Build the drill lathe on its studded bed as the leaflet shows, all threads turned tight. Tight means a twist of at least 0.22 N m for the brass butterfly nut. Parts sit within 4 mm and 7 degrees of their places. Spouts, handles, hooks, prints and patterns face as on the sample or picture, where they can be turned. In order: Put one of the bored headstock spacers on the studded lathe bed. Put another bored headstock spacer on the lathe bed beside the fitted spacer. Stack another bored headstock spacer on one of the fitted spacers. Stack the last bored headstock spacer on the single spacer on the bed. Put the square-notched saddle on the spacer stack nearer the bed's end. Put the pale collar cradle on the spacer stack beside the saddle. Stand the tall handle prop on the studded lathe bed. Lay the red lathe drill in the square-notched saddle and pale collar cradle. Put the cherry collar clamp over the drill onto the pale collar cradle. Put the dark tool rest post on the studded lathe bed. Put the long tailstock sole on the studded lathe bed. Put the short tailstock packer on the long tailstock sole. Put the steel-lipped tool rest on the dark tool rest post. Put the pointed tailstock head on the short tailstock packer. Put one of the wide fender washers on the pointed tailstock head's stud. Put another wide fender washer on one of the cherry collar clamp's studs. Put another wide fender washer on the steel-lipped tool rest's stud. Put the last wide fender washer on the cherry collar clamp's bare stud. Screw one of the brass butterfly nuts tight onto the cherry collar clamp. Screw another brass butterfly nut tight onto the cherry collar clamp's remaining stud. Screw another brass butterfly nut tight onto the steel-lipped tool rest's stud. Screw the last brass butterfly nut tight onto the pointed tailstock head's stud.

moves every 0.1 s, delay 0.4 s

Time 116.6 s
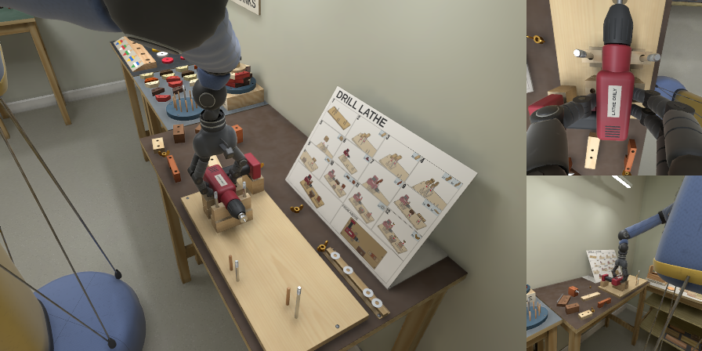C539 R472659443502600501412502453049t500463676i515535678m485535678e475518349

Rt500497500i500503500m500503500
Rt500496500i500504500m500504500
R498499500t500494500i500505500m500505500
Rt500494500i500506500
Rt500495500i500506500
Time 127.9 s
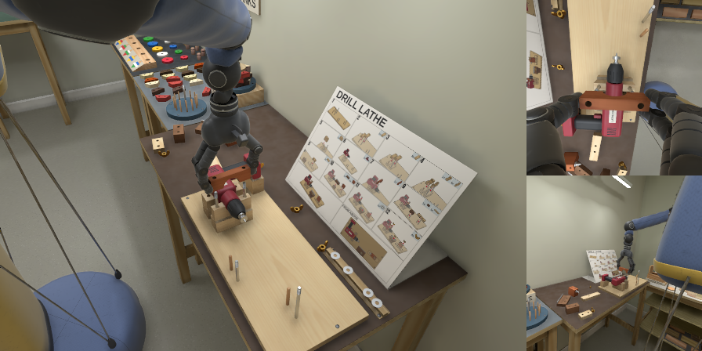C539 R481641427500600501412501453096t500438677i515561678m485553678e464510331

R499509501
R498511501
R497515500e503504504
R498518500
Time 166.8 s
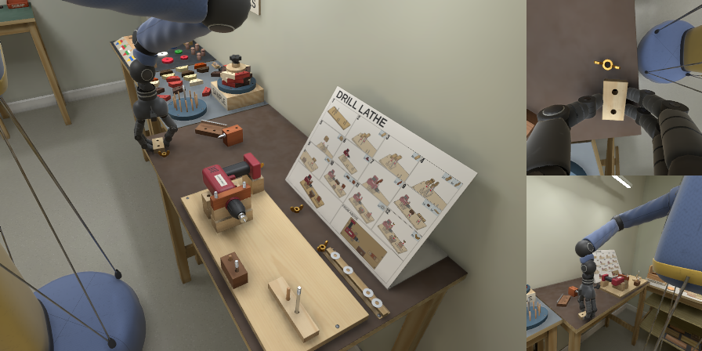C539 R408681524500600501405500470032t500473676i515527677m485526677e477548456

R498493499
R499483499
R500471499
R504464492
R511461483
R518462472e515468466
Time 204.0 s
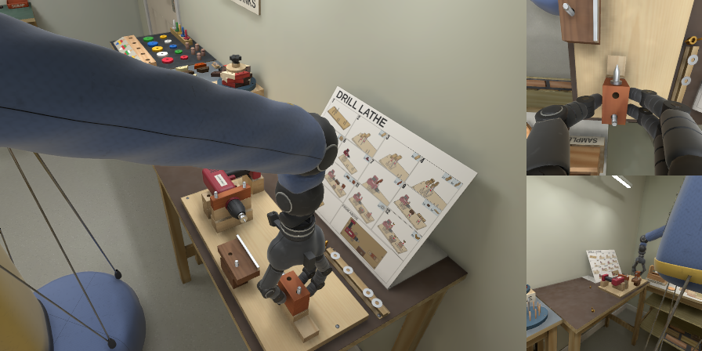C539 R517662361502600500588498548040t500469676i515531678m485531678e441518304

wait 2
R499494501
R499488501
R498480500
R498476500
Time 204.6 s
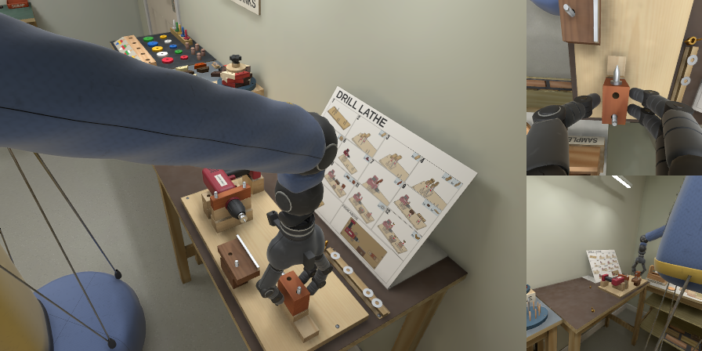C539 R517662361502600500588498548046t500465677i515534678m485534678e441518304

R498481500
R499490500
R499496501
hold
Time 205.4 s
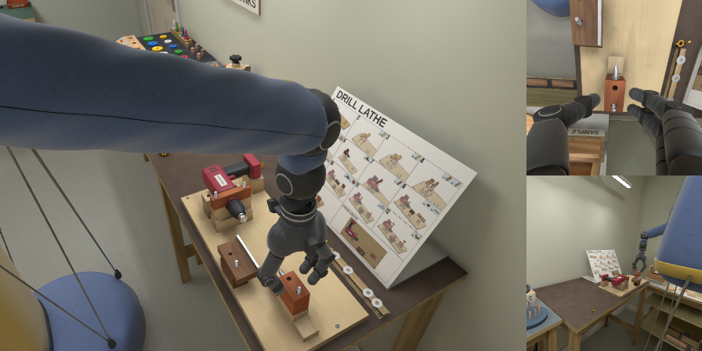C539 R517653361502600500588498548046t500465677i515534678m485534678e438517302

Rt500476505i500525505m500525505
Rt500456503i500545503m500545503
Rt500453497i500546498m500546498
Rt500465495i500530496m500530496
Ri500517495m500517495
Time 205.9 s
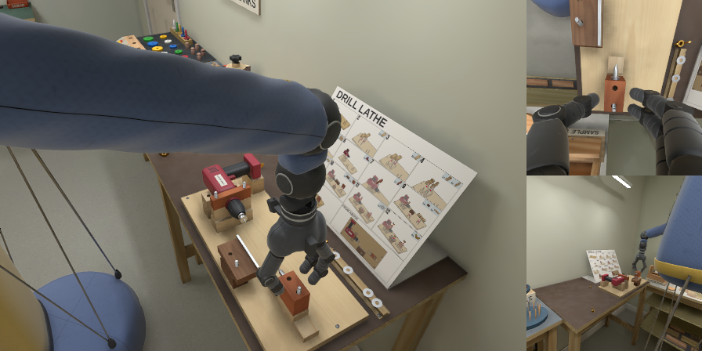C539 R517653361502600500588498548075t500451681i515548682m485548682e438517302

hold
hold
R499497500
R499495500t500501500i500499500m500499500
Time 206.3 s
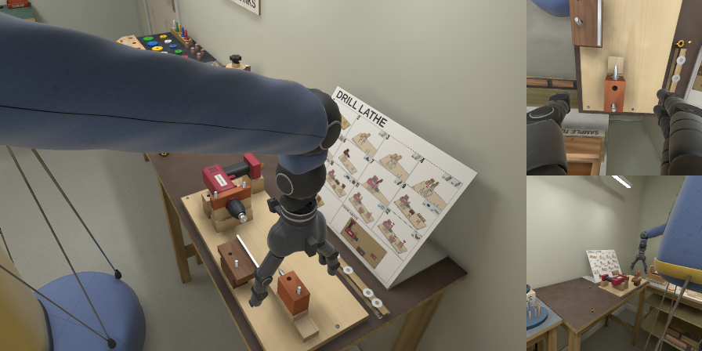C539 R517653361502600500588498548152t500409677i515586680m485586679e438517302

R499492501t500504501i500497501m500497501
R499489501t500503500i500496500m500496500
R500489502500498500500t500504501i500497501m500496501
R502491503500495500500t500510504i500491503m500491503
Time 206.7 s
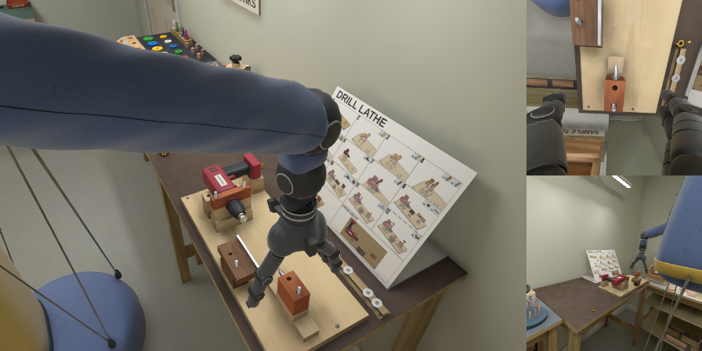C539 R517652361502600500588498548152t500408677i515590678m485589678e438517302

R504494505500493500500t500503499i500497500m500498500
R505496506500491500500m500498499
R506498506500490500500i500500498m500500498
R507498506500490500500t500501499i500499499m500498499
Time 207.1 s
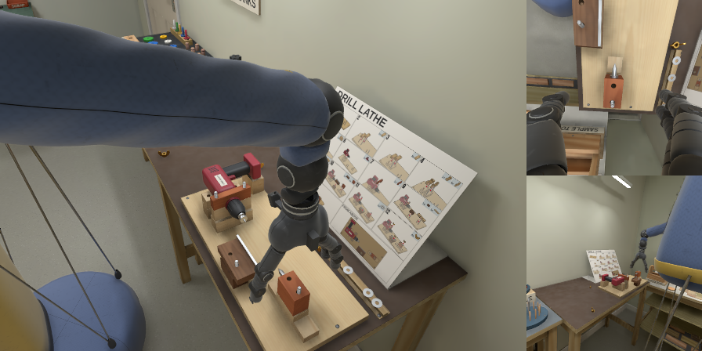C539 R518649361502600500586498551148t500414678i515585679m485584679e437516301

R507498506499491500500t500504499i500497499m500496499
R506498506499491500500t500505500i500496500m500496500
R506498507500491500500t500504500i500496500m500496500
R506498506500490500500t500503500i500496500m500495500
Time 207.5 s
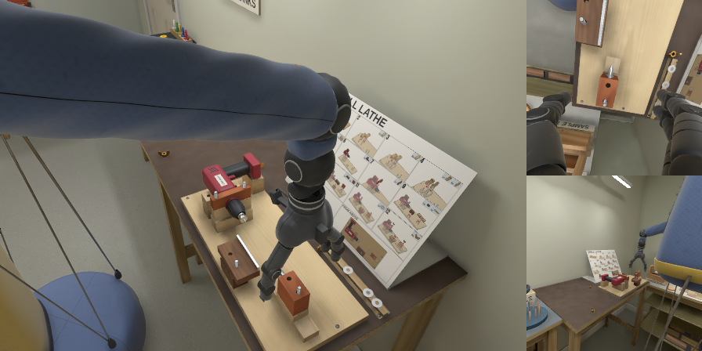C539 R521648364502600501578498562143t500415677i515581679m485581678e440516304

R506498506500490500500t500503500i500496500
R506498506500490500500t500506500i500496500m500495500
R506498507500491500500t500503500i500496500m500496500
R506498506500491499500t500506500i500496500m500495500
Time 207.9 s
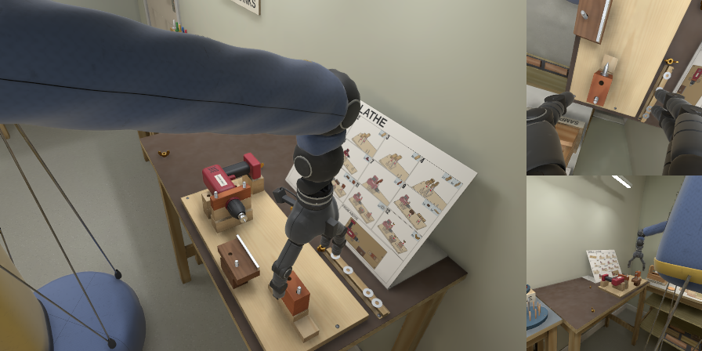C539 R524648366502600500568499574131t500422677i515576678m485575678e443516307

R506498506500491499500t500502500i500496500m500495500
R506498506499490500500t500506500i500496500m500495500
R506498506499490500500t500502500i500495500m500495500e511497511
R506498507500491500500t500506500i500495500m500495500
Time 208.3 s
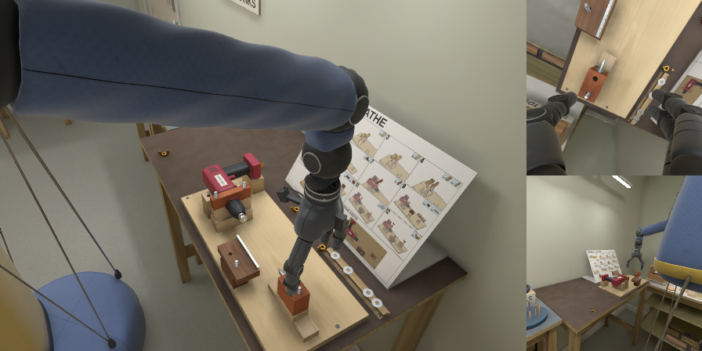C539 R527648369501600501558499581123t500426677i515572678m485570678e446516309

R507498506500491500500t500502500i500495500m500495500
R506498506500490500500t500506500i500495500m500495500
R506498506500490500500i500495500m500496500
R506498506500491500500t500506500i500495500m500495500
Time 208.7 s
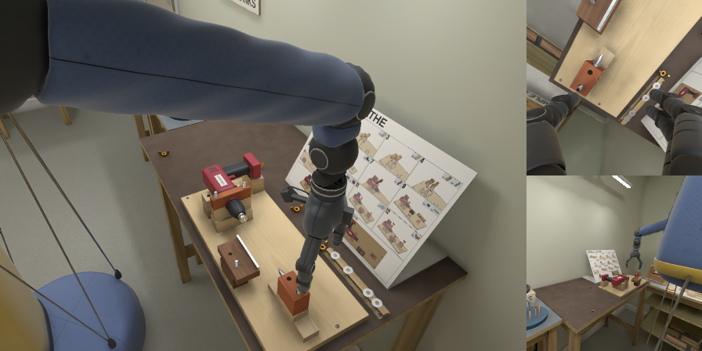C539 R530648371501600500546499589113t500431677i515567678m485565678e450515313

R506498506500491500500i500495500m500496500
R506498506500490499500t500506500i500495500m500495500
R506498507500490499500t500507500i500495500m500495500
R506498507499491500500i500495500m500495500
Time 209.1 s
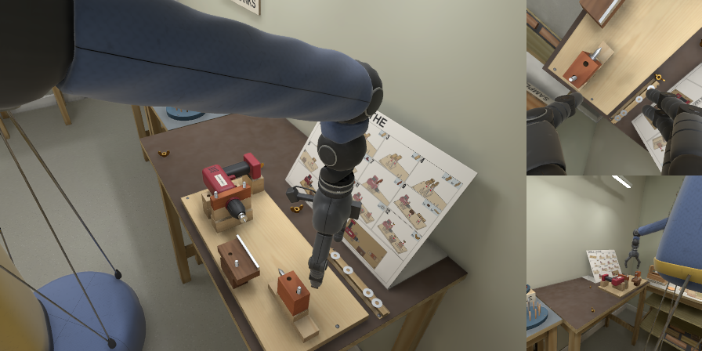C539 R534648374501600500534499594102t500436677i515561678m485560678e453515316

R506498506499491500500t500501500i500495500m500495500
R506498506500491500500t500504500i500495500m500495500
R506498506500490500500t500502500i500495500m500495500
R506498506500490500500t500506500i500495500m500495500e510498512
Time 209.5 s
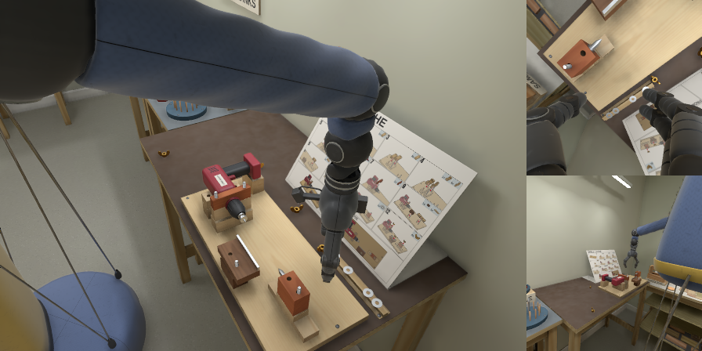C539 R537648376501600500520500598089t500444677i515556678m485554678e455515319

R506498506500490500500i500495500m500495499
R506497506500491500500t500506499i500495498m500495496
R506498506500491500500t500505498i500495496m500496495
R506499506500490500500t500505496i500494492m500495492
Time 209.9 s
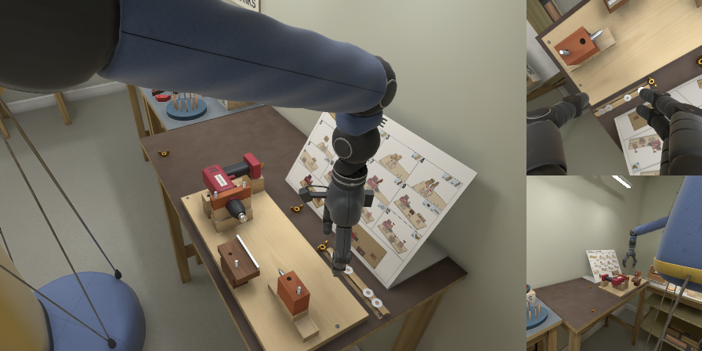C539 R540649379501600500506500600081t500446677i515550678m485549678e458515322

R506498506500490499500t500506493i500495493
R506498506500491499500t500505493i500496493m500496493
R506498506500491500500t500505492i500496493m500497494
R506498507499490500500t500504493i500496493m500496493
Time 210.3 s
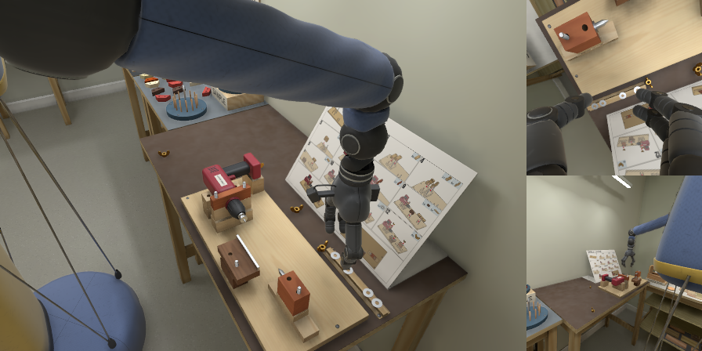C539 R544649381500600500490500599065t500454674i515542672m485541671e461514326

R506498507499490500500i500496493m500497494
R506498506500491500500t500502496i500496495m500496496
R506498506500491500500t500502496i500496497m500496498
R506500506500490500500t500506496i500496499m500495499
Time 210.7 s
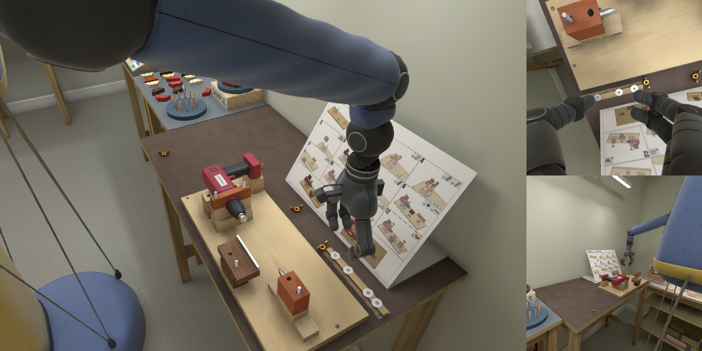C539 R547648383500600500478500598054t500460666i515537665m485537664e464514330

R506510506500490500500t500503497i500496500e511503518
R505522505500491500500t500507499i500495500m500495500e513507521
R505533505500493499500t500502500i500495500m500496500
R503540504500494499500t500506500i500495500m500495500
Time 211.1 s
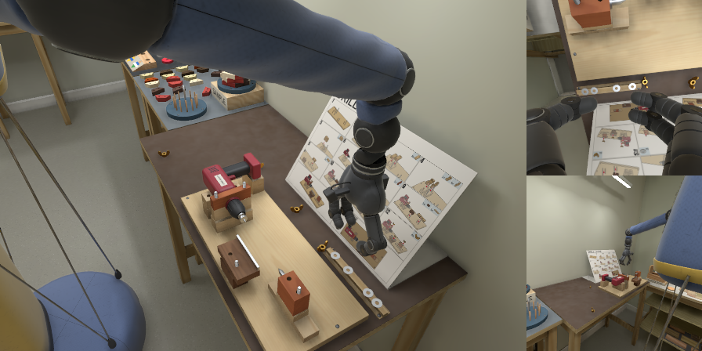C539 R550649386500600500463500593044t500465659i515532660m485531660e466514333

R502542503500496499500t500505500i500496500m500495500
R500538502500498499500i500496500
R499531501t500503500
R498523500t500500499i500499500e506514514
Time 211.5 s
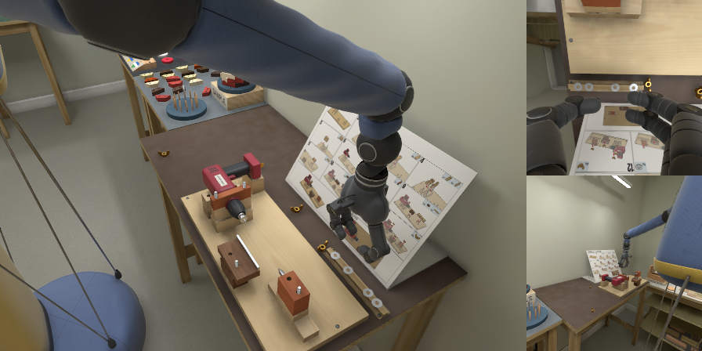C539 R552662388500600500454500589036t500469659i515527660m485527660e471518341

R498513501t500502498i500497499m500497499
R498506501t500502500i500499500m500499500
Rt500502499i500498499m500498499
Rt500501501i500501501m500501501
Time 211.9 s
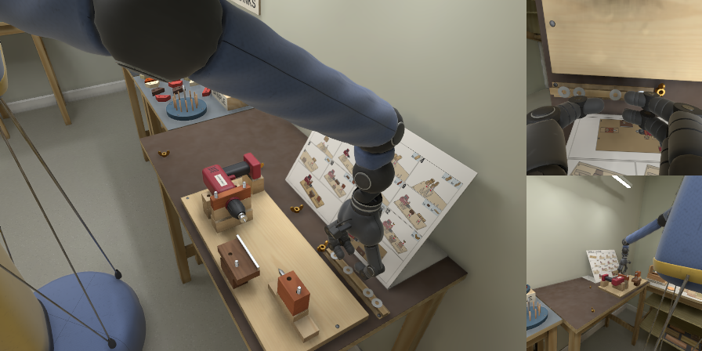C539 R553677388500600500452500588028t500473658i515523660m485523660e473525347

Rm500501500
hold
hold
R498500500500499500500
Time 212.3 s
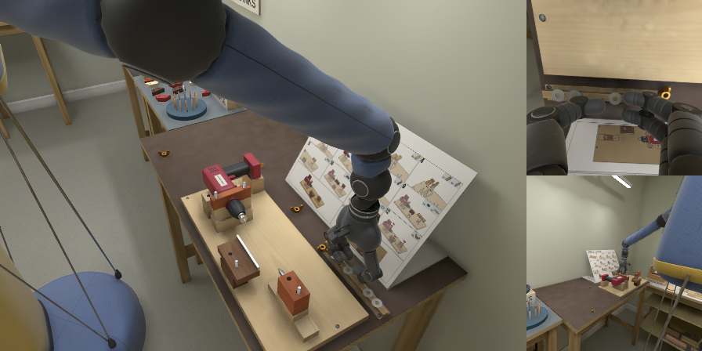C539 R553679388500600500453500588025t500475659i515523660m485523660e474526347

R498502500
R498506500
R499508500
R499507500
R498505500
hold
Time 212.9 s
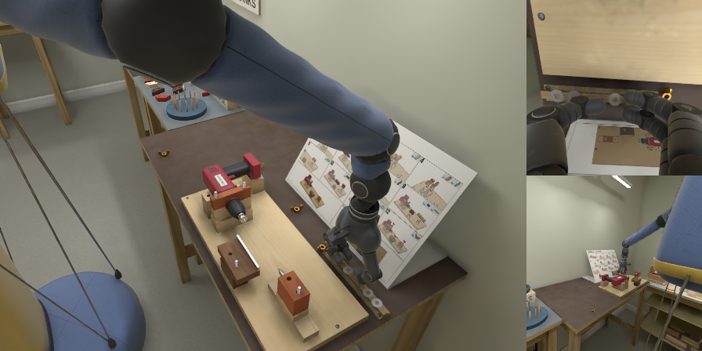C539 R553681388500600500452500588025t500475659i515523660m485523660e474527348

hold
Rt500504501i500495500m500496501
hold
Rt500504501i500494500m500495500
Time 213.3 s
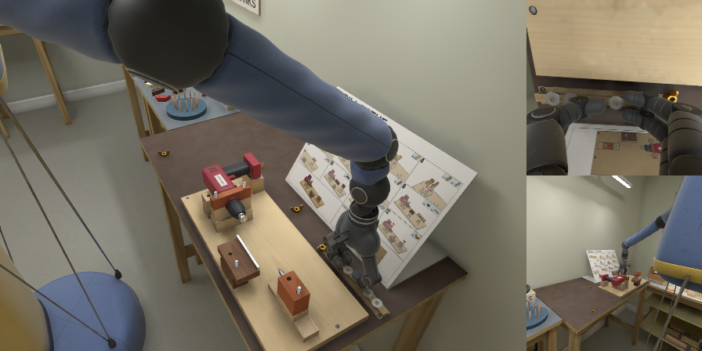C539 R553683388501600500452501588025t500476658i515523660m485523660e474528349

R498500501t500503501i500494500m500494500
Rt500503501
Rm500496500
Rt500503501
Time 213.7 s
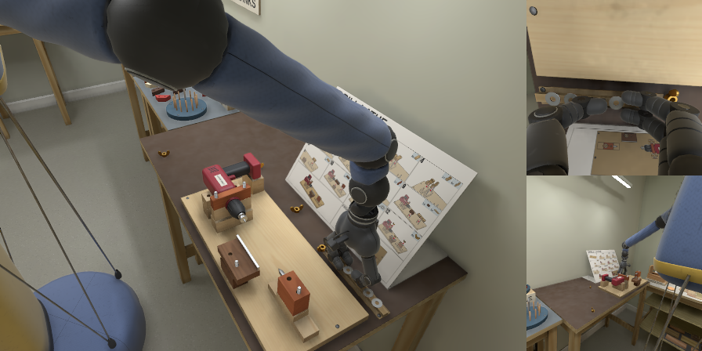C539 R553683388501600500452501588018t500479658i515518660m485520661e474528349

Rt500499500
Rt500501499i500498499m500498499
Rt500502499m500497499
Ri500496499
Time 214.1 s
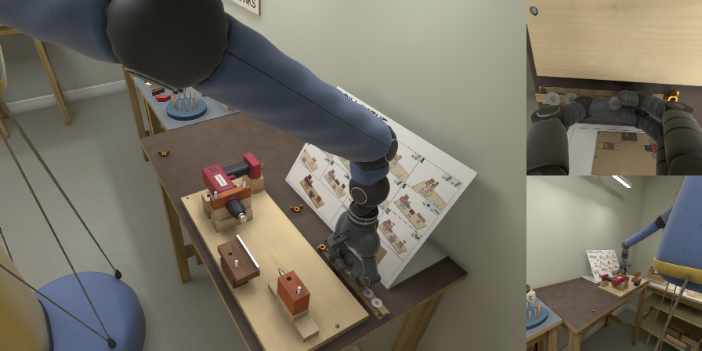C539 R553683388501600500452501588010t500482658i515514660m485515660e474528349

Ri500497499
Ri500497499m500498499
Rm500498499
hold
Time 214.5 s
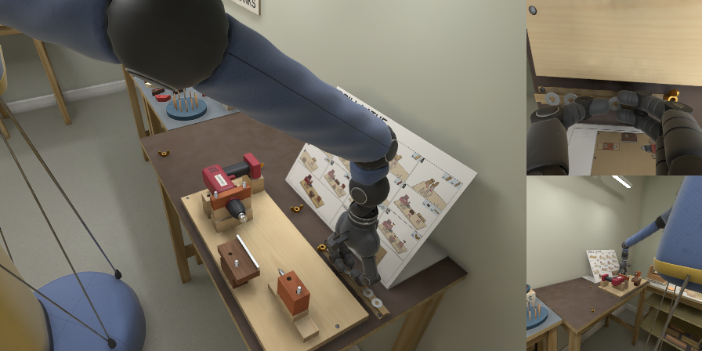C539 R553683388501600500452501588009t500482657i515513660m485513660e474528349

hold
R498496501
R498490500
R497480499
R494470497t500501500m500499500
R487465490i500498500
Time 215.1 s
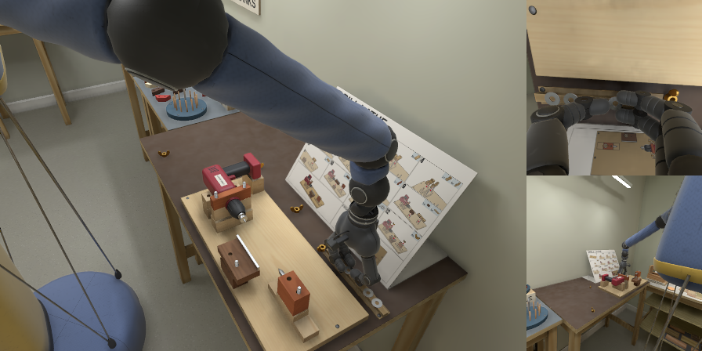C539 R553683388500600500452501588008t500482658i515512660m485513660e474528349

R478464481i500499500
R470466473e477484462
R465468469e473485459
R463469467e470490458
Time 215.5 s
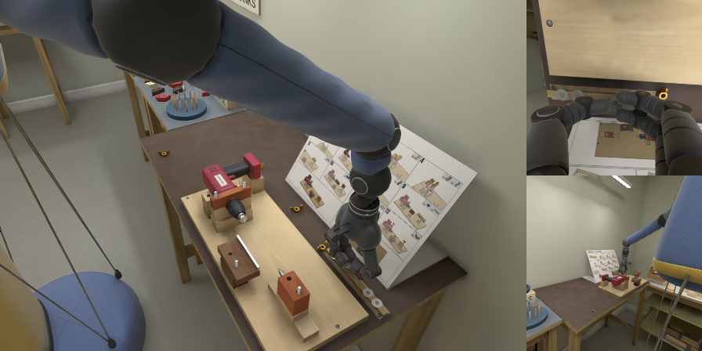C539 R551673386501600500452501588008t500482658i515512660m485513660e471523342

R463470466t500501500e466493458
R464470467
R465474469t500500499
R472482475m500500499
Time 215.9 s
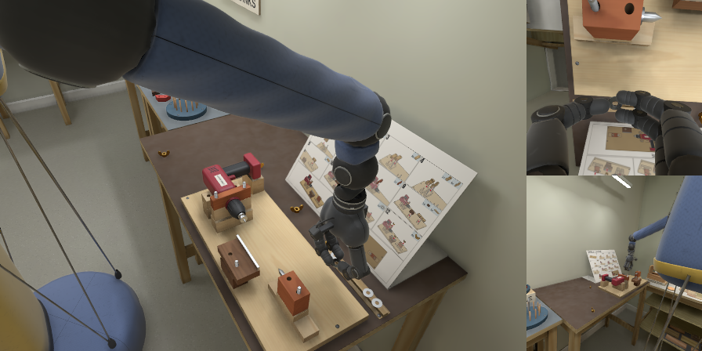C539 R536658372501600500452501588008t500482659i515512660m485513660e458516322

R480490483
R489500491
R495505496t500500501m500500501
R498507499t500501500
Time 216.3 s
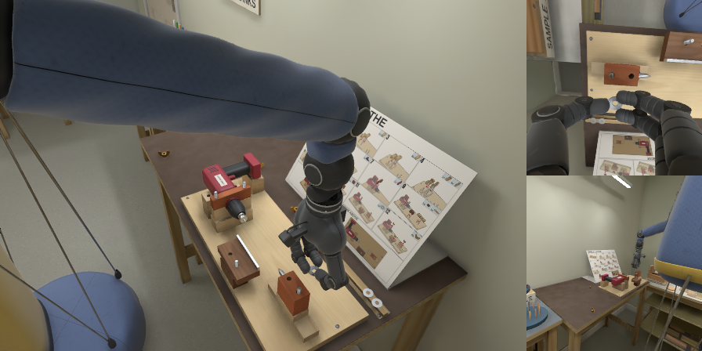C539 R524649361501600500452501588008t500481658i515512660m485512660e442515306

R498505500i500501499m500501500
Rt500503500i500503500m500502500
R498500500t500504500
Ri500503500
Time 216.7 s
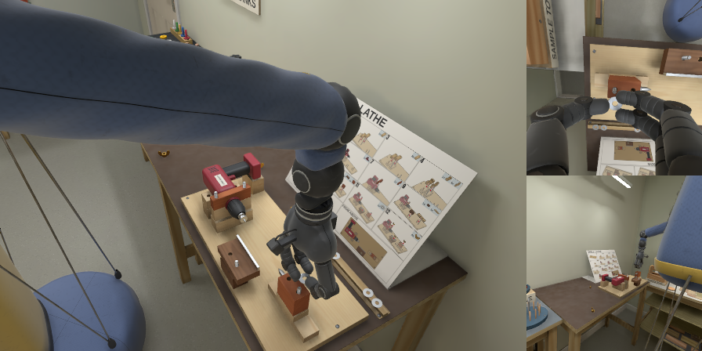C539 R522651358500600500452500588009t500481658i515512660m485513660e441516304

Ri500502500
Rt500502500
R498498501
hold
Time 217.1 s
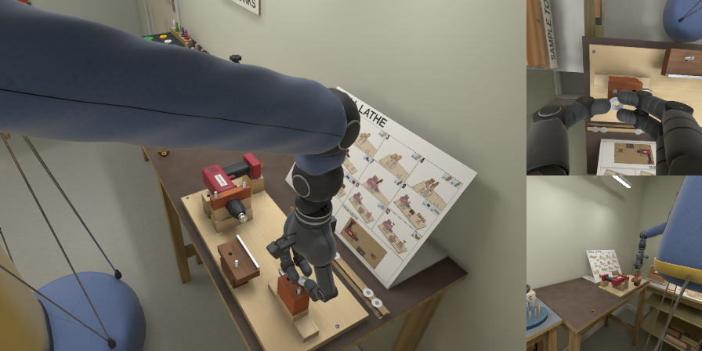C539 R521652358500600500452500588009t500484659i515515660m485515660e441516304

Ri500499500m500499499
Rm500498499
R498499499i500498500
R497499498t500500499
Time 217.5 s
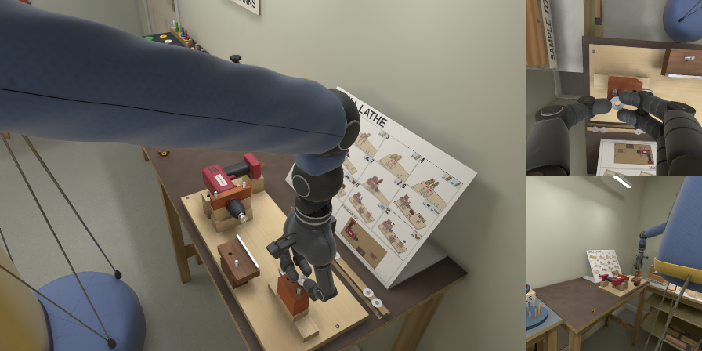C539 R521652358500600500452500588008t500485659i515516660m485516660e441516304

R495500496i500498500
R494500495m500498499
R494501496
R496502498t500501499i500498499
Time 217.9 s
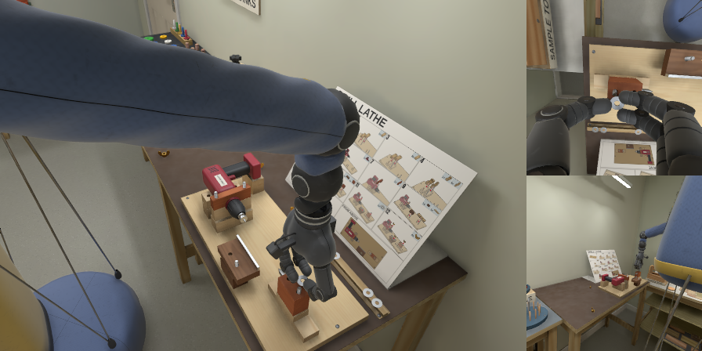C539 R521652358500600500452500588008t500484659i515515660m485515660e440516304

R498504500
R499505501
R499505501i500498499
R498505500
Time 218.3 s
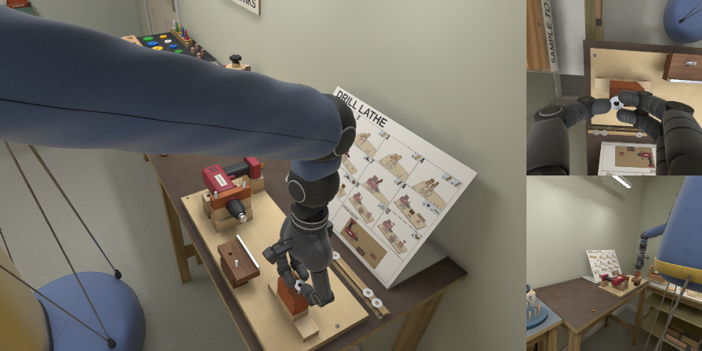C539 R520654356500600500452500588008t500484659i515515661m485515660e439516303

R498504500
R498504500m500498500
R499502500
R499501501
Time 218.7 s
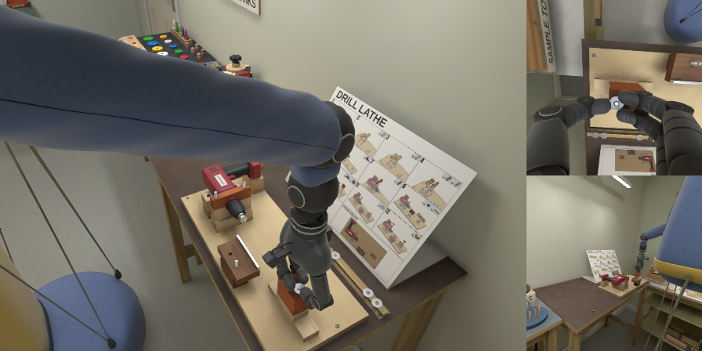C539 R520657356500600500452500588008t500484659i515515660m485514660e440517304

R499499501t500502498i500498499
hold
Rt500503498
hold
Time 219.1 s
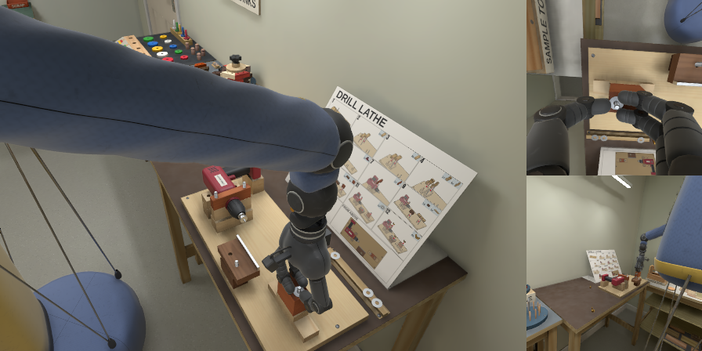C539 R520658356500600500452500588008t500484659i515514660m485514660e441517304

Rt500499498i500503499m500504499
Rt500494499i500507499m500508499
Rt500493500i500508500m500510500
Ri500507500m500509500
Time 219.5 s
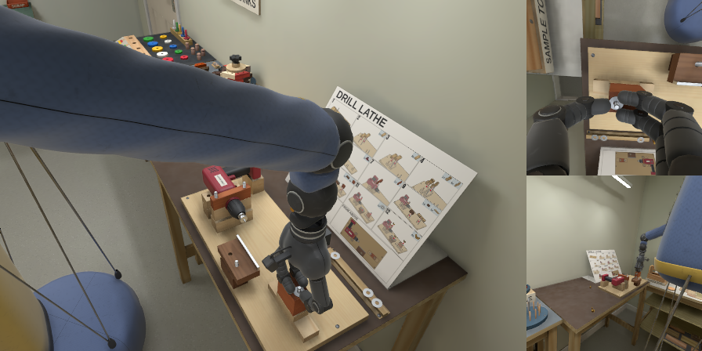C539 R520658356500600500452500588008t500483658i515514660m485514660e441517304

Ri500504501m500506501
hold
Ri500500501m500500501
Rm500499501
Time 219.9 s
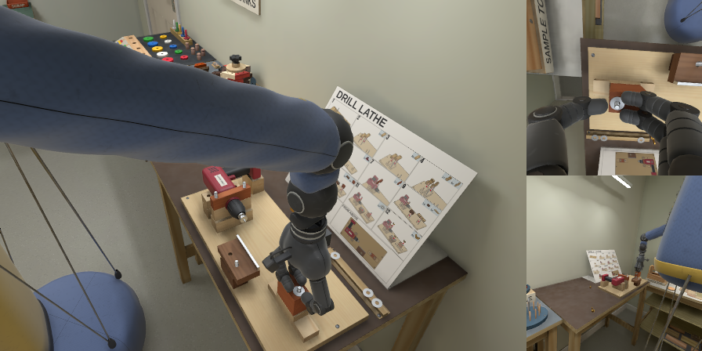C539 R520658356500600500452500588022t500477658i515521659m485522659e441517304

Ri500499501m500498501
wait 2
R498497500m500498500
R498495500t500499500i500501500m500500501
R499492502m500501500
R501488505
R507488514i500501500
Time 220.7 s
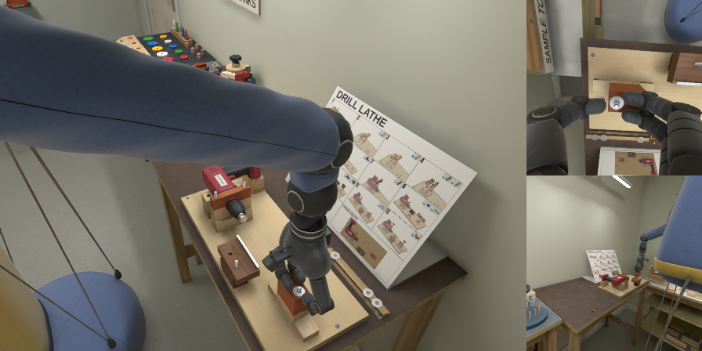C539 R520658356500600500452500588023t500476658i515522660m485522660e441517304

R514490524
R521494536
R526496544
R529498548
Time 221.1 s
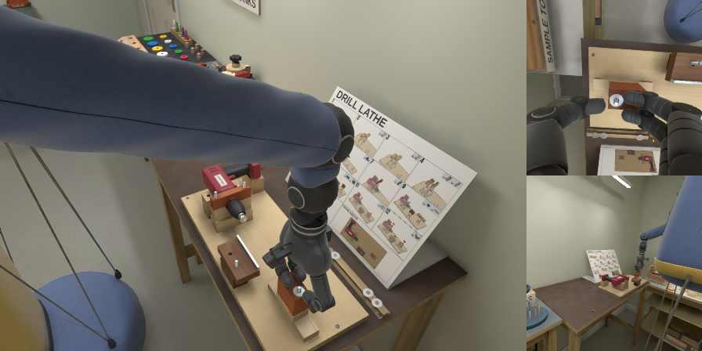C539 R520655357500600500452500588025t500475658i515522660m485523660e441516305

R529499548
R528503547
R526508545e533505546
R522522538e529510545
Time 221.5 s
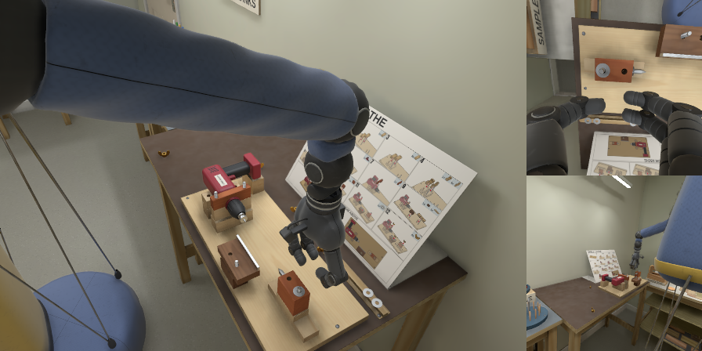C539 R532653376500600500452500588025t500475658i515523660m485523660e454516318

R517534529e525517542
R509540518e518522533
R504538509e510520523
R500530502
